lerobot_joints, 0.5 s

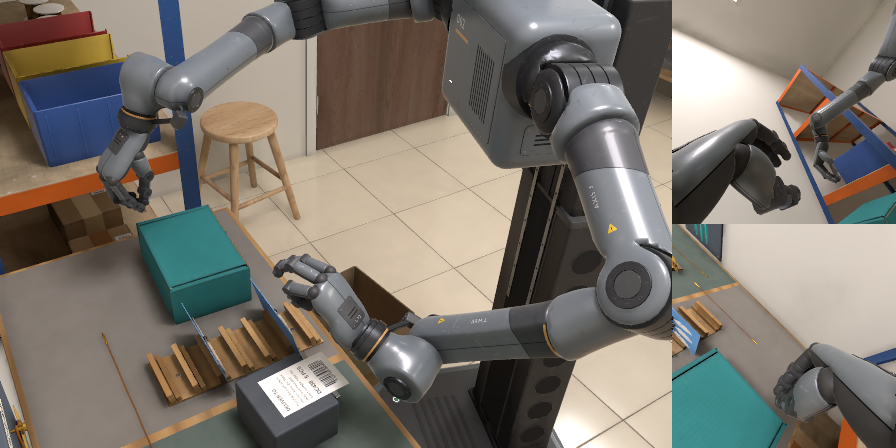R joints 71 35 -69 72 70 -64 26, 689 -64 978, -22 -11 -97, 86 44 -25, 0, tips 16 43 122, 24 54 125, 6 51 125, -13 51 121. L joints 3 74 -59 113 53 62 0, 459 200 982, 67 -70 -24, -26 9 -96, 36, tips 16 -20 124, 26 -73 125, 6 -73 124, -13 -40 66. Torso joints 725. Base. Camera 567 981 1677, -18 -78 -60, -98 20 3
{"right_j1.pos": 70.6, "right_j2.pos": 35.2, "right_j3.pos": -69.1, "right_j4.pos": 72.4, "right_j5.pos": 69.6, "right_j6.pos": -63.8, "right_j7.pos": 25.5, "right_grip.pos": 0, "right_thumb_x.pos": 16.3, "right_thumb_y.pos": 43.0, "right_thumb_z.pos": 122.4, "right_index_x.pos": 24.1, "right_index_y.pos": 53.7, "right_index_z.pos": 124.9, "right_middle_x.pos": 5.6, "right_middle_y.pos": 51.1, "right_middle_z.pos": 124.8, "right_ring_x.pos": -12.9, "right_ring_y.pos": 51.2, "right_ring_z.pos": 121.0, "left_j1.pos": 2.6, "left_j2.pos": 74.1, "left_j3.pos": -58.7, "left_j4.pos": 113.3, "left_j5.pos": 53.0, "left_j6.pos": 62.0, "left_j7.pos": -0.4, "left_grip.pos": 38, "left_thumb_x.pos": 16.5, "left_thumb_y.pos": -20.4, "left_thumb_z.pos": 123.9, "left_index_x.pos": 25.9, "left_index_y.pos": -72.8, "left_index_z.pos": 125.1, "left_middle_x.pos": 5.6, "left_middle_y.pos": -73.2, "left_middle_z.pos": 124.3, "left_ring_x.pos": -13.1, "left_ring_y.pos": -40.1, "left_ring_z.pos": 66.5, "t1.pos": 724.8, "forward.pos": 0.0, "left.pos": 0.0, "turn_left.pos": 0.0}

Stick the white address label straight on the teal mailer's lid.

{"right_j1.pos": 70.6, "right_j2.pos": 35.2, "right_j3.pos": -69.1, "right_j4.pos": 72.4, "right_j5.pos": 69.5, "right_j6.pos": -63.7, "right_j7.pos": 25.6, "right_grip.pos": 0, "right_thumb_x.pos": 16.1, "right_thumb_y.pos": 44.5, "right_thumb_z.pos": 121.8, "right_index_x.pos": 24.1, "right_index_y.pos": 51.9, "right_index_z.pos": 124.2, "right_middle_x.pos": 5.6, "right_middle_y.pos": 50.7, "right_middle_z.pos": 124.6, "right_ring_x.pos": -12.7, "right_ring_y.pos": 51.2, "right_ring_z.pos": 120.9, "left_j1.pos": -15.9, "left_j2.pos": 80.0, "left_j3.pos": -51.6, "left_j4.pos": 127.8, "left_j5.pos": 70.0, "left_j6.pos": 68.6, "left_j7.pos": -20.0, "left_grip.pos": 38, "left_thumb_x.pos": 16.4, "left_thumb_y.pos": -20.4, "left_thumb_z.pos": 123.9, "left_index_x.pos": 26.0, "left_index_y.pos": -72.7, "left_index_z.pos": 125.1, "left_middle_x.pos": 5.6, "left_middle_y.pos": -73.1, "left_middle_z.pos": 124.2, "left_ring_x.pos": -13.3, "left_ring_y.pos": -39.9, "left_ring_z.pos": 66.2, "t1.pos": 724.7, "forward.pos": 0.0, "left.pos": 0.0, "turn_left.pos": 0.0}
